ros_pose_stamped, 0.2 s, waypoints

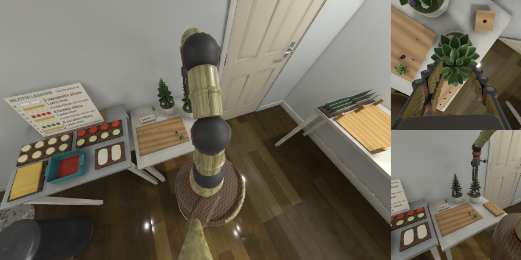R 450 -476 290, 1 0 -100, -6 -100 0, 47. Base. Camera 12 129 959, 27 -43 -86, -84 -54 0
pose: {position: {x: 0.4501, y: -0.4759, z: 0.2905}, orientation: {x: 1.000, y: -0.030, z: 0.003, w: 0.000}}
gripper: {position: 0.0473}
base: {forward: 0.0000, left: 0.0000, turn_left: 0.000}

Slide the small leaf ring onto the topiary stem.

pose: {position: {x: 0.4507, y: -0.4761, z: 0.2896}, orientation: {x: 1.000, y: -0.030, z: 0.002, w: 0.001}}
gripper: {position: 0.0664}
base: {forward: -0.0001, left: -0.0001, turn_left: 0.000}
